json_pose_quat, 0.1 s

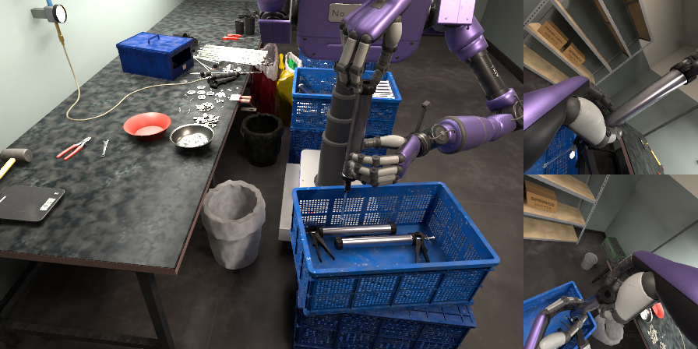R 668 -30 1199, -3 0 -100, 64 -77 -2, 59, tips 27 40 218, 42 126 219, 10 124 220, -18 76 98, -39 73 89. L 665 -22 942, 3 -100 -1, -100 -3 2, 44, tips 26 -47 217, 36 -117 219, 7 -117 219, -22 -118 213, -48 -117 191. Camera 1700 -213 1635, -78 -9 -62, -12 99 0
{"right": {"position": [0.668, -0.030, 1.199], "rotation": [0.006, -0.941, -0.339, 0.014], "gripper": 0.059, "thumb": [0.027, 0.040, 0.218], "index": [0.042, 0.126, 0.219], "middle": [0.010, 0.124, 0.220], "ring": [-0.018, 0.076, 0.098], "little": [-0.039, 0.073, 0.089]}, "left": {"position": [0.665, -0.022, 0.942], "rotation": [0.494, 0.516, -0.489, 0.501], "gripper": 0.044, "thumb": [0.026, -0.047, 0.217], "index": [0.036, -0.117, 0.219], "middle": [0.007, -0.117, 0.219], "ring": [-0.022, -0.118, 0.213], "little": [-0.048, -0.117, 0.191]}}

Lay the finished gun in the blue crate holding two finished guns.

{"right": {"rotation": [0.006, -0.941, -0.339, 0.015], "gripper": 0.075, "thumb": [0.026, 0.032, 0.218], "index": [0.042, 0.132, 0.219], "middle": [0.010, 0.133, 0.220], "ring": [-0.018, 0.074, 0.106], "little": [-0.038, 0.070, 0.094]}, "left": {"position": [0.665, -0.022, 0.944], "rotation": [0.495, 0.516, -0.488, 0.501], "gripper": 0.029, "thumb": [0.028, -0.076, 0.210], "index": [0.036, -0.102, 0.215], "middle": [0.007, -0.110, 0.217], "ring": [-0.022, -0.113, 0.212]}}
